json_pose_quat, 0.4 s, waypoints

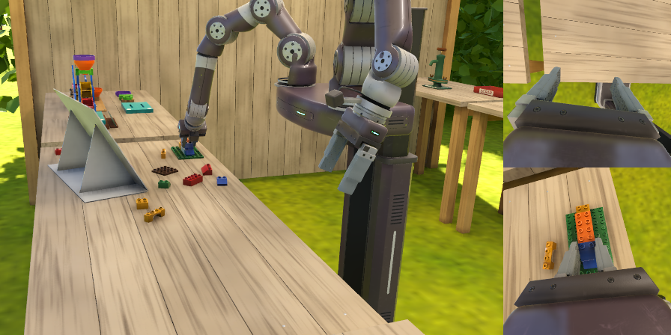R 328 -546 54, 0 -70 -71, -100 0 0, 30. L 261 496 244, 37 -13 -92, -10 -99 10, 94. Base. Camera 723 1342 543, -31 -90 -29, -95 32 3
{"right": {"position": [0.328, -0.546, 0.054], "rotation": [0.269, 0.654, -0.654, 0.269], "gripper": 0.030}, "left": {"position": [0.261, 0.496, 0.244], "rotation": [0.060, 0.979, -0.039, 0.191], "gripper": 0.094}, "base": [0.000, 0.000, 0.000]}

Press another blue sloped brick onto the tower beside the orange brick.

{"right": {"position": [0.325, -0.545, 0.043], "rotation": [0.265, 0.655, -0.656, 0.267], "gripper": 0.020}, "left": {"position": [0.261, 0.497, 0.244], "rotation": [0.060, 0.979, -0.040, 0.191]}}
